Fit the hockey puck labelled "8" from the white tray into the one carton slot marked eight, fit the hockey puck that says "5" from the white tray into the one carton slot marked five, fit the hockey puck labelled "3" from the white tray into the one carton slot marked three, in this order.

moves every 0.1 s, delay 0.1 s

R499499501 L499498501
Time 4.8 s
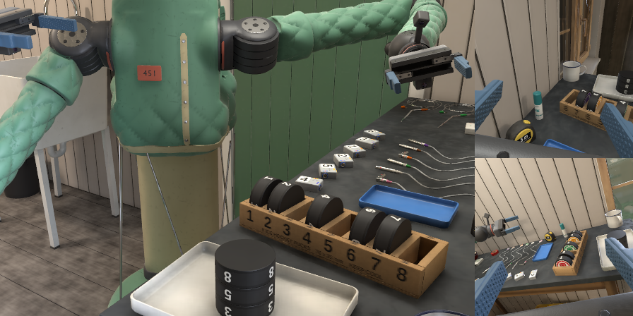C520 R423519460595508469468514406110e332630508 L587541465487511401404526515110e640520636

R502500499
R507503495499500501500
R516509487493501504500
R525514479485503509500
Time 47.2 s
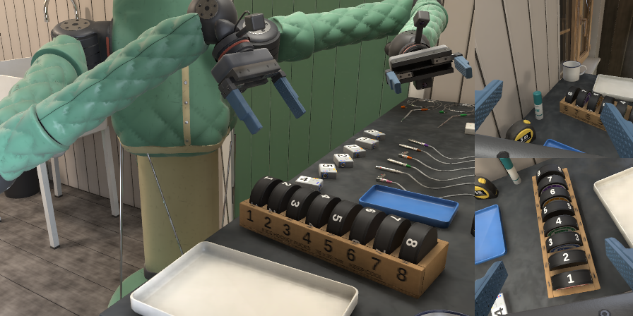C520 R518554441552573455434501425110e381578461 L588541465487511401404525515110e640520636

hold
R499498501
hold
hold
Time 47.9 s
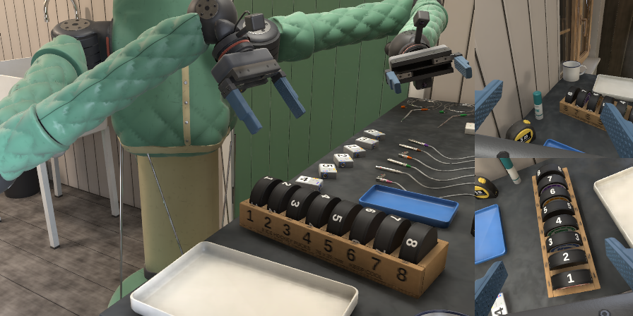C520 R518554442552573455434501425110e381578461 L587541465487511401404525515110e640520636

done
